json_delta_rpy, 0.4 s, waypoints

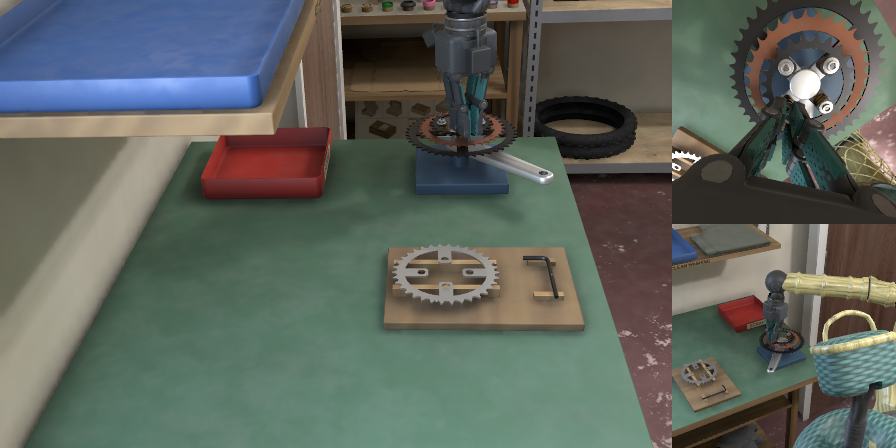R 680 -378 115, -1 5 -100, -98 -21 0, 8. Camera 1052 818 667, -11 -85 -51, -99 16 -6

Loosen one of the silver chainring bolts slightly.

{"arm": {"position": {"x": -3.4, "y": -1.6, "z": -0.5}, "rotation": {"roll": 0.1, "pitch": 0.0, "yaw": 18.6}, "grip": 0.00}}
